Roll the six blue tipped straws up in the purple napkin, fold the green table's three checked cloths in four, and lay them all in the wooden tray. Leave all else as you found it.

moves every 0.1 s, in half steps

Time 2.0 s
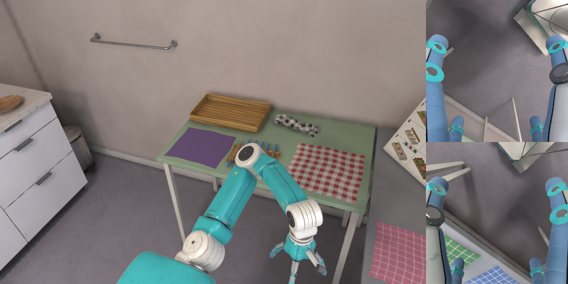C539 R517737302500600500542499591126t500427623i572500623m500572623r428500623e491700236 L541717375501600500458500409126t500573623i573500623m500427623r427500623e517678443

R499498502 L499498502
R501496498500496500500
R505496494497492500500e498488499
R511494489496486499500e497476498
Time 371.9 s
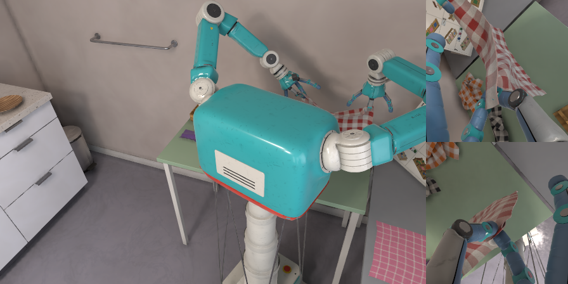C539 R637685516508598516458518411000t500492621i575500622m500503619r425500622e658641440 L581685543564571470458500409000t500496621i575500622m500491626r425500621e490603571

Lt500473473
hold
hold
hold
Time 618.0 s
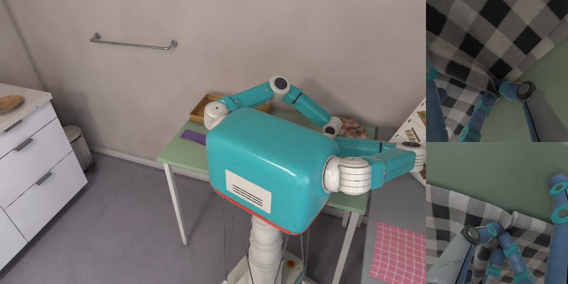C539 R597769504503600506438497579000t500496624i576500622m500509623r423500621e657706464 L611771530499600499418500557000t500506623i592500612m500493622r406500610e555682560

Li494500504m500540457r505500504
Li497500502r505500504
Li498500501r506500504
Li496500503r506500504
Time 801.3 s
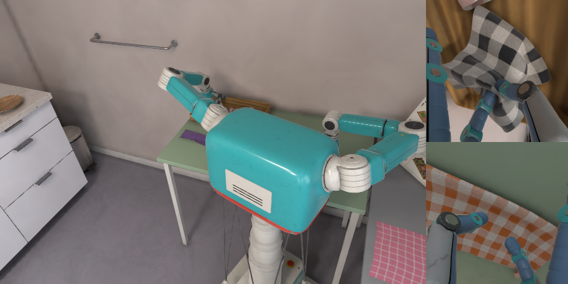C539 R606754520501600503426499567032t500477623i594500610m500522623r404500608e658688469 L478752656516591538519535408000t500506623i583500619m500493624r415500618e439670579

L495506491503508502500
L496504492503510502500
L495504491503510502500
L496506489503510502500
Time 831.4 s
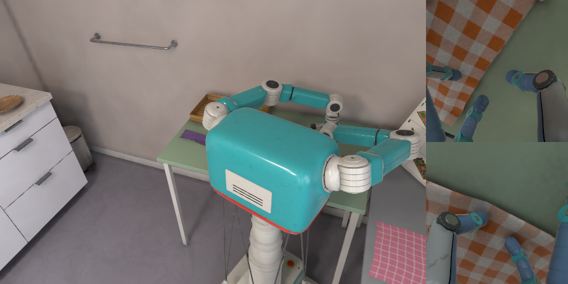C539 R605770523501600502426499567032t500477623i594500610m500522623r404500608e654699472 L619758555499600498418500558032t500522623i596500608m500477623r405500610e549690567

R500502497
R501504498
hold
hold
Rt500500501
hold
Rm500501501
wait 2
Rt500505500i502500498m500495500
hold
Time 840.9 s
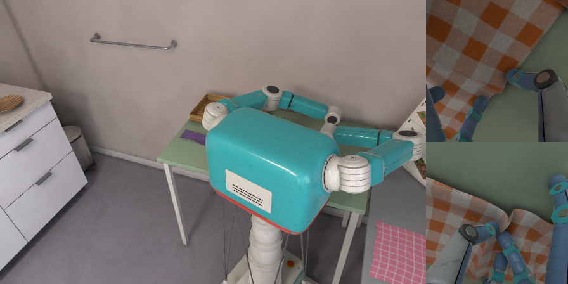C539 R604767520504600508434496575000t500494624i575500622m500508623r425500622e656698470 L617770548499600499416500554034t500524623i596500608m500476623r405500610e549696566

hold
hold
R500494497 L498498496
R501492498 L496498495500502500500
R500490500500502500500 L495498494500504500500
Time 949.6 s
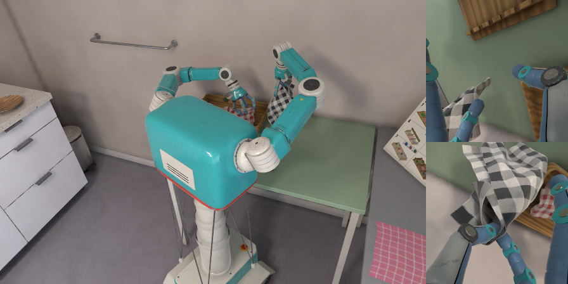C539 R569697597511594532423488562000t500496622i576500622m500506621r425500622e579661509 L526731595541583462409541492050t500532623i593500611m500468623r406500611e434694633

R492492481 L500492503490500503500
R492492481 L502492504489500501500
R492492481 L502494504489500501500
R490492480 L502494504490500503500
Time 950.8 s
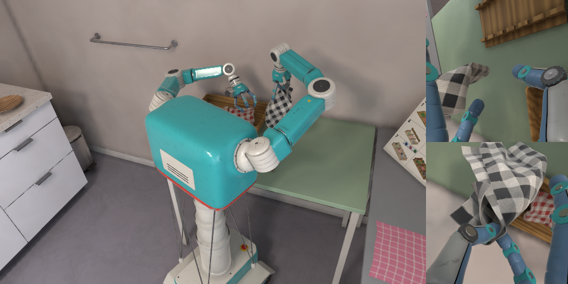C539 R565694585511594532423488562000t500496622i576500622m500506621r425500622e585657501 L527728598536574443407532483050t500532623i593500611m500468623r406500611e436698632

R492492481 L502494504490500503500
R492492481 L502494504490500503500
R492494481 L500492503489500501500
R492492481 L502494504490500500500
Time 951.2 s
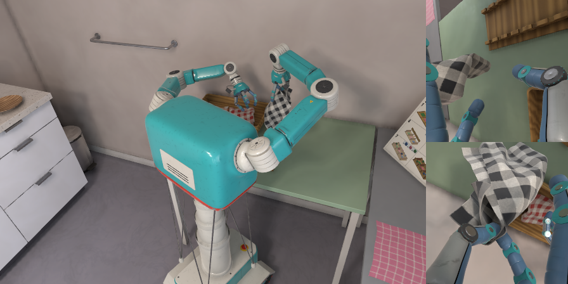C539 R563694581511594532423488562000t500496622i576500622m500506621r425500622e586656498 L528728599534570438406529481050t500532623i593500611m500468623r406500611e438699632

R492492481 L502494504492500501500
R492492481 L500494503490500503500
R493492479 L500494503490500503500
R490492480 L502494504490500503500
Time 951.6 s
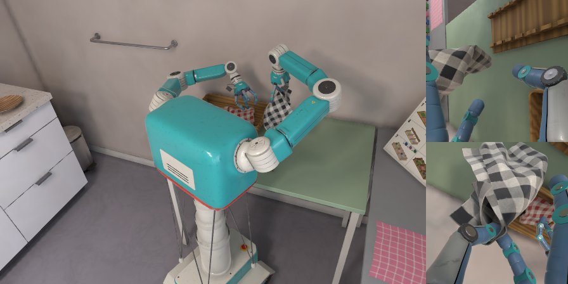C539 R562693577511594533423488562000t500496622i576500622m500506621r425500622e588655495 L529727600533565432406526479050t500532623i593500611m500468623r406500611e439701632

R490492480 L502494504489500501500
R492494481 L502494504489500501500
R492494481 L500494503490500503500
R492492481 L500492503490500503500
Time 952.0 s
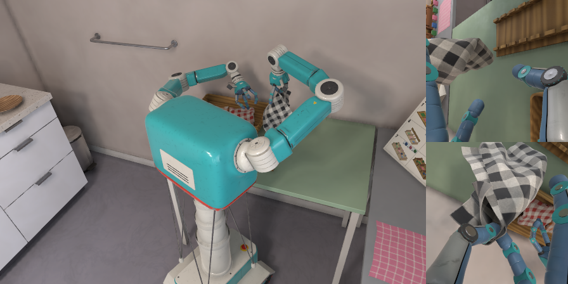C539 R560692573511594533423488562000t500496622i576500622m500506621r425500622e589655493 L529726601532561427405522477050t500532623i593500611m500468623r406500611e441702631

R492492481 L502494504490500503500
R492492481 L502494504490500503500
R492492481 L503494502490500503500
R492492484 L504494501490502503500
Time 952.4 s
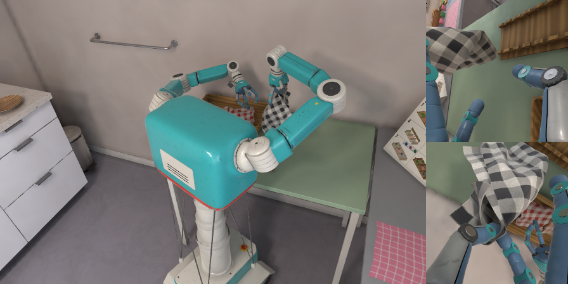C539 R558691569511594532423488562000t500496622i576500622m500506621r425500622e590654491 L530725602531555422405518475050t500532623i593500611m500468623r406500611e443703631

R492494484 L506492499490502503500
R495494486 L507492498490502503500
R496496489 L508492496490502503500e514496498
R495496491 L512490494492502504500e520496498
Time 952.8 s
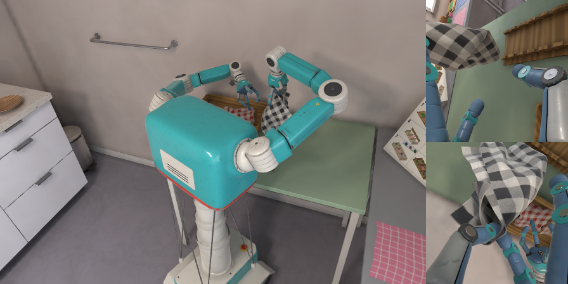C539 R557690566511594533423488562000t500496622i576500622m500506621r425500622e590653489 L532724602528550418404514476050t500532623i593500611m500468623r406500611e446703630

R496496492e499492494 L513490493492502504500e524500496
R498496493 L515490491492504504500
R496496495 L516490489492504504500
L516492489492504507500
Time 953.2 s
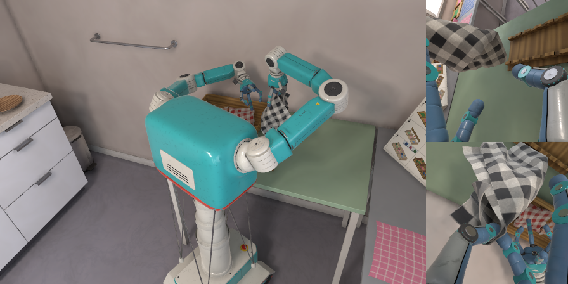C539 R557690565511594532423488562000t500496622i576500622m500506621r425500622e590652488 L535722600524545414403509477050t500532623i593500611m500468623r406500611e452703628

R497498498 L516490489492504507500
L517490488492504504500
R498496496 L517490488492504504500
R498496496 L516490489494504505500
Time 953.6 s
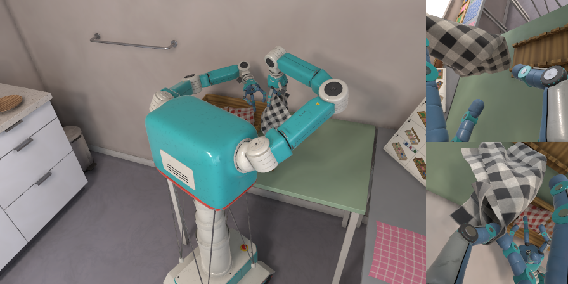C539 R557690565511594532423488562000t500496622i576500622m500506621r425500622e590652488 L539721598520541411402503480050t500532623i593500611m500468623r406500611e458703626

L513490493495504504500
L511492493496504502500
L508494493496502502500
hold
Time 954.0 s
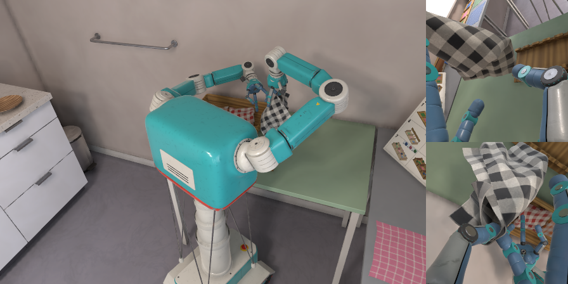C539 R557690565511594532423488562000t500496622i576500622m500506621r425500622e590652488 L541719596516538409402500483050t500532623i593500611m500468623r406500611e463703624

hold
R497498498
L498496499
hold
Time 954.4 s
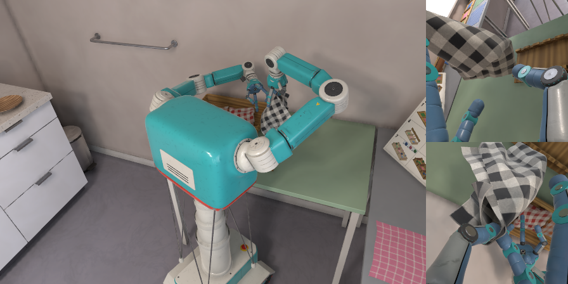C539 R556690565511594532423488562000t500496622i576500622m500506621r425500622e590652488 L541719596516538409402500482050t500532623i593500611m500468623r406500611e463703624

hold
hold
R500496500 L496498499503500500500t500494500i503500497m500506500r498500498
R502496501 L494500501505500496500t500490500m500509500
R502498504 L492500501508498496500t500496499i503500498m500507498
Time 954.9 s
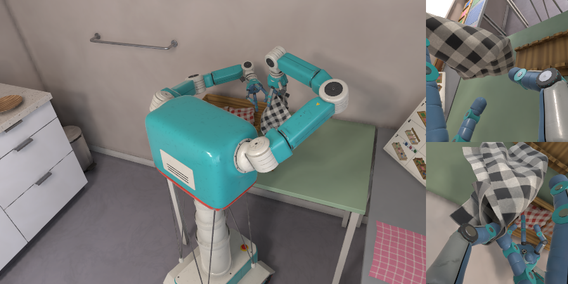C539 R557690565511594532423488562000t500496622i576500622m500506621r425500622e590652488 L541720597517540410402502482037t500525623i593500611m500474623r407500611e463703624

R504498505 L489500501511498496500t500498500m500503500
R504498508 L488500503512498494500t500496500i503500497m500504500
R504498508 L486500505512498494500t500496501m500503501
R504498508 L486500505513498493500t500498500m500502500
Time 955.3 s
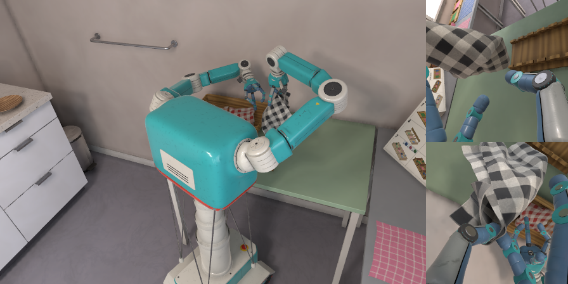C539 R558690567511594532423488562000t500496622i576500622m500506621r425500622e590653489 L539720598520546413402507481031t500522623i596500609m500478623r407500611e458702626

R507498508 L485502503515498494500t500494497i499500501m500510496r498500498
R507498508 L486502502515498494500t500498500i501500500m500502500r497500497
R505498509 L486502505512498494500t500495499i499500501m500507498r498500498
R504498508 L486500505512498494500t500491496i496500503m500512494r501500500
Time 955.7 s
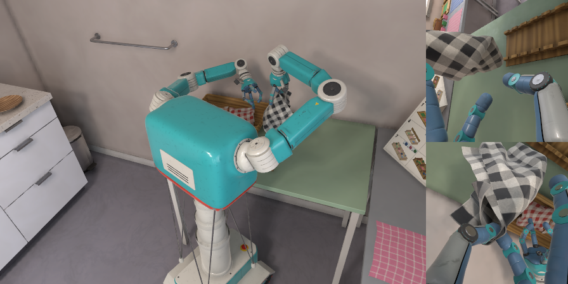C539 R560690569511594532423488562000t500496622i576500622m500506621r425500622e590653490 L536722599524554419403514481022t500518622i596500609m500483622r407500612e453701629

R505498506 L485500503515498494500t500502501i501500499m500497501r498500498
R505498506 L486500502515498494500m500493503r498500498e475486509
R505498509 L486500502513498493500
R505498509 L486502505513498493500
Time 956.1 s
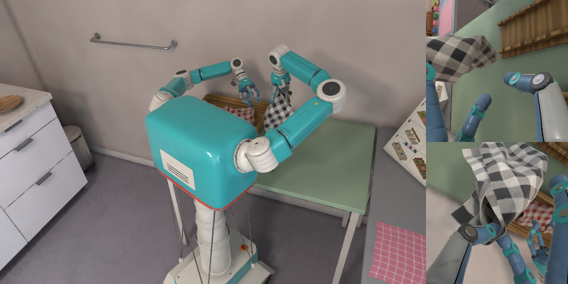C539 R561691571511594532423488562000t500496622i576500622m500506621r425500622e590654491 L533723600529561426404522481025t500520623i595500610m500481623r410500614e447699631

R505498509 L486502505514498495500
R507498508 L486500502514498495500
R505498506 L486502502515498494500
R505498509 L486502505515498494500
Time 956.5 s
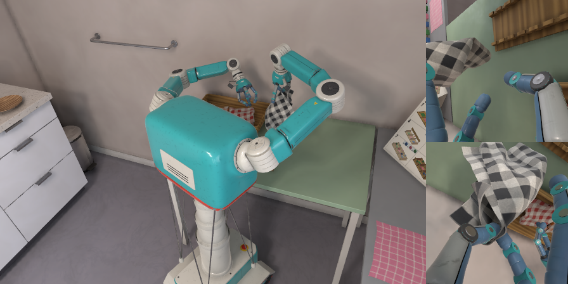C539 R563691573511594532423488562000t500496622i576500622m500506621r425500622e589655492 L530724602533568434406528482026t500520623i595500609m500480623r410500614e442698632

R506498512 L488500503512498494500
R506500515 L490500500514500495500
R507502521 L488502499514500498500
R508504526 L491502495514500498500
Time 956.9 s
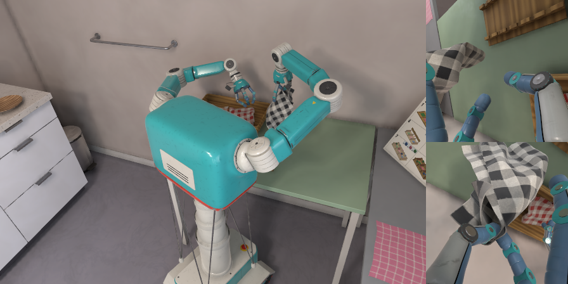C539 R565692578511594532423488562000t500496622i576500622m500506621r425500622e588655495 L528725602535573441407532485026t500520623i595500609m500480623r410500614e438696632

R507506531 L494502495516502499500
R507506533 L494502495516502502500
R510506533 L494502495514502501500
R510506533 L495502494514502501500
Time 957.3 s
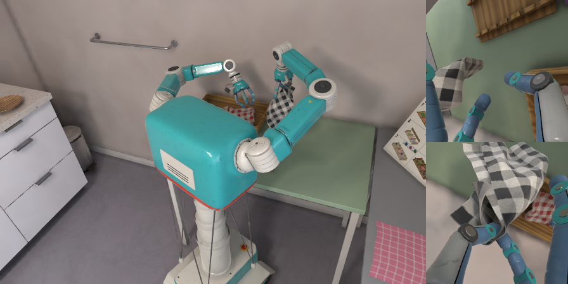C539 R567694585511594532423488562000t500496622i576500622m500506621r425500622e585657500 L527726602534579450406534490026t500520623i595500609m500480623r410500614e437694633

R509506535 L495502494514502501500
R509506535 L495502494516502502500
R509506535 L492502494516502502500
R508506532 L493500492514502501500
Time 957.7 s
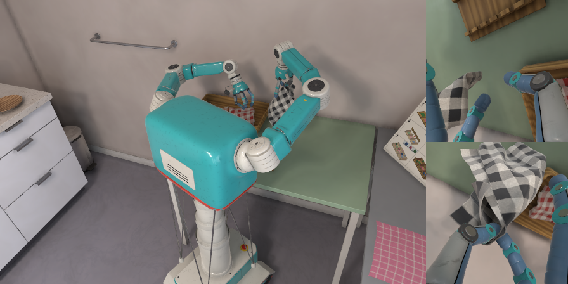C539 R570696593511594532423488562000t500496622i576500622m500506621r425500622e581660506 L526727601532585459406534496026t500520623i595500609m500480623r410500614e438691633

R508506532 L495500494514502501500
R509506535 L494502495516502499500
R509506535 L494504495516502499500
R509504535 L495502494514500501500
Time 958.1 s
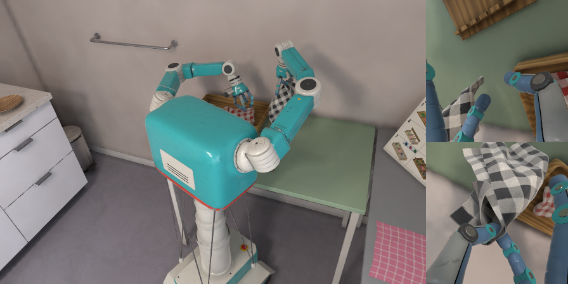C539 R572698601511594532423488562000t500496622i576500622m500506621r425500622e576662512 L525728600532589468406534501026t500520623i595500609m500480623r410500614e438689633

R508504532 L495500494516500502500
R509508527 L495502494516502502500
R510510520500500500500 L495502494513502503500e508486499
R509516507497500500500 L498500493510502503500e511486499
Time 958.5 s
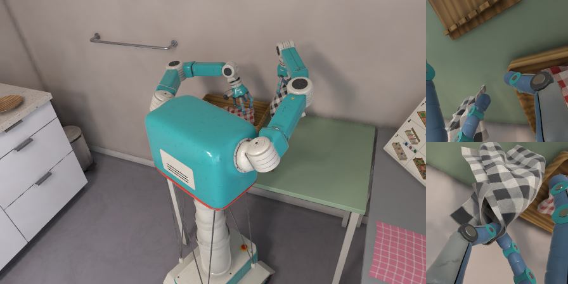C539 R574700606511594532423488562000t500496622i576500622m500506621r425500622e570664518 L525729599530592477405532505026t500520623i595500609m500480623r410500614e439686633

R509522492496500502500 L501500496508500503500
R510528480496500502500 L504500495508500503500
R511528476494500501500 L504500495506500505500
R511530473493500502500e523506483 L502500494506500505500
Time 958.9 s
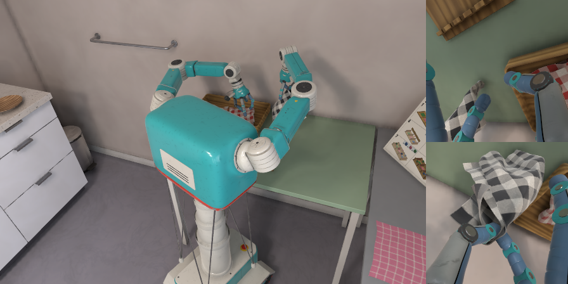C539 R577707603509596528423489563000t500496622i576500622m500506621r425500622e573667516 L525730599527595483404529507026t500520623i595500609m500480623r410500614e442685633

R511530473493500502500e523508483 L502500497505500504500
R511528473493500502500 L502500497505500504500
R509528472493500502500 L505500496506498505500
R509530472493500502500 L506500495506498505500
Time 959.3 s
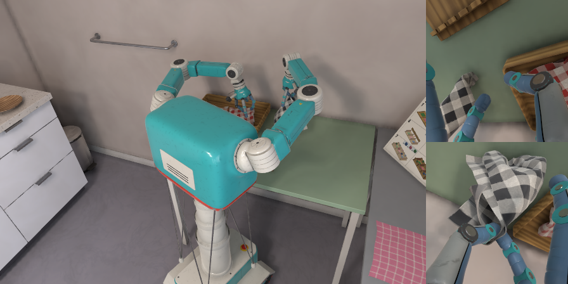C539 R579715597507597523423491563000t500496622i576500622m500506621r425500622e578670513 L526731598524596487404525507026t500520623i595500609m500480623r410500614e446684632

R510528470493502502500 L508498496505500504500
R510528470 L509498495503500502500
R510528470496500502500 L513500493503500502500
R512528469493500502500 L516502492502500504500
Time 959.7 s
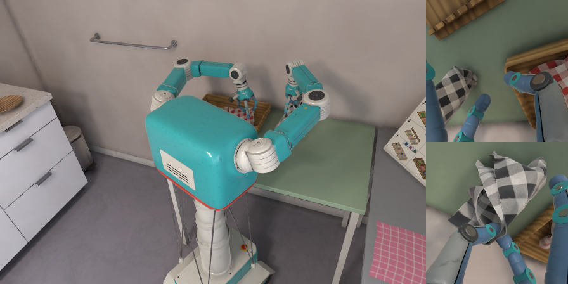C539 R582721591506598520423492564000t500496622i576500622m500506621r425500622e584673508 L529731598522597490403523508026t500520623i595500609m500480623r410500614e450684631

R512526469 L519502492
R509526469496500502500 L517500491500500503500
R509526469496500502500 L516500492503500502500
R510528467494500501500 L516500492503500502500
